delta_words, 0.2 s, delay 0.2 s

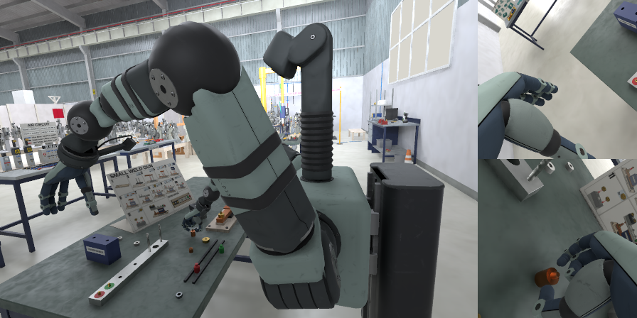R -227 500 991, 0 100 0, -95 0 31, 18, tips 14 18 90, 14 60 91, 5 36 62, -8 33 56. L -347 178 483, 0 100 0, 95 0 -32, 81, tips 13 10 103, 18 -89 104, 3 -89 105, -11 -90 102. Base. Camera 518, -1 19 98, 100 6 0

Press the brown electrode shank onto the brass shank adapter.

R down 10 tipaway 0 close 7t501505500i501495500m500500500r500500500 L near 1
